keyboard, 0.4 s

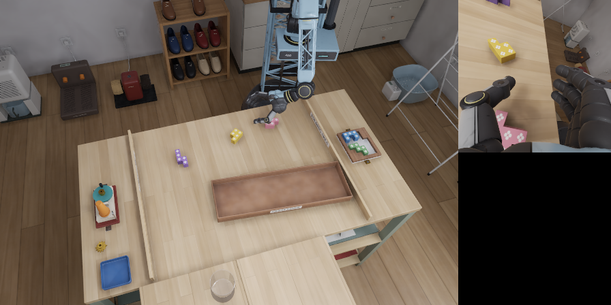R 136 1326 1173, -82 57 0, -21 -30 93, 75, tips 0 -51 176, 30 48 178, 0 48 178, -30 49 178. Base. Camera 2241, 0 82 57, 100 0 0

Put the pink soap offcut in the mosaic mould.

> d46 r9 s9
